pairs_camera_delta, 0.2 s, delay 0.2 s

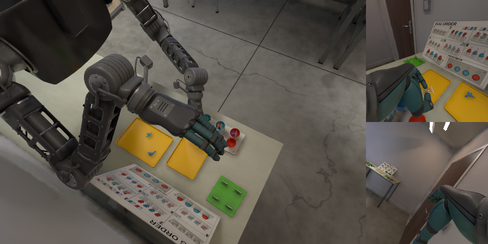R 36 37 511, 49 61 63, 70 16 -70, 96, tips 15 -12 123, 21 106 124, 4 106 125, -13 107 122. L 8 28 1003, -42 64 65, -49 -76 43, 5, tips 17 -32 107, 18 -60 108, 7 -44 69, -10 -41 62. Base. Camera 995, -7 -45 -89

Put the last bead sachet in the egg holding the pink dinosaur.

R: rotation rx=-0.1 ry=+0.0 rz=+0.0 thumb thumb_x=+0 thumb_y=+0 thumb_z=+0 | L: position x=+22 y=-63 z=+20 rotation rx=-8.4 ry=-17.8 rz=-19.3 grip=-2 thumb thumb_x=+0 thumb_y=-2 thumb_z=-1 index index_x=+0 index_y=+2 index_z=-1 middle middle_x=+0 middle_y=+0 middle_z=-1 ring ring_x=+0 ring_y=+0 ring_z=+0 | base forward=+0 left=+0 turn_left=+0.0
